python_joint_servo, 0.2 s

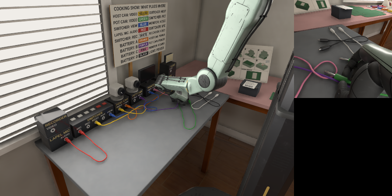R joints 22 9 64 -45 -84 149, 418 -326 -2, 22 -42 -88, -89 -46 -1, 1, tips 23 42 129, 24 73 131, 8 53 90, -14 48 80. Torso joints 805. Base. Camera 24 727 635, 46 -75 -48, -85 -53 1
arm.servo_j([0.388, 0.161, 1.124, -0.781, -1.464, 2.601])
arm.gripper.move(0.001)
arm.move_thumb(0.023, 0.042, 0.129)
arm.move_index(0.024, 0.073, 0.131)
arm.move_middle(0.008, 0.053, 0.090)
arm.move_ring(-0.014, 0.048, 0.080)
torso.move(0.805)
base.move(0.000, 0.000, 0.000)

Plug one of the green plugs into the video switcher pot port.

arm.servo_j([0.369, 0.132, 1.172, -0.777, -1.492, 2.600])
arm.gripper.move(0.000)
arm.move_thumb(0.022, 0.044, 0.129)
arm.move_index(0.025, 0.072, 0.130)
arm.move_middle(0.007, 0.053, 0.090)
